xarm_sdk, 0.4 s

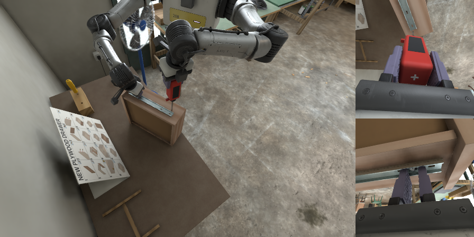R 549 -66 1075, -35 2 -94, -13 -99 3, 16. L 585 137 1279, -12 -15 -98, -77 63 -1, 42. Base. Camera 976 298 1700, -50 -17 -85, -39 92 5
right.set_servo_cartesian([549.3, -66.1, 1075.3, 178.3, 20.4, -8.0])
right.set_gripper_position(142)
left.set_servo_cartesian([585.2, 136.8, 1278.9, -179.5, -11.1, -129.4])
left.set_gripper_position(379)
base.move(0.0, 0.0, 0.0)

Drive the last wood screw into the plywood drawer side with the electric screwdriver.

right.set_servo_cartesian([549.3, -66.1, 1075.2, 178.3, 20.4, -8.0])
right.set_gripper_position(106)
left.set_servo_cartesian([585.4, 137.0, 1280.0, -179.5, -11.1, -129.4])
left.set_gripper_position(290)
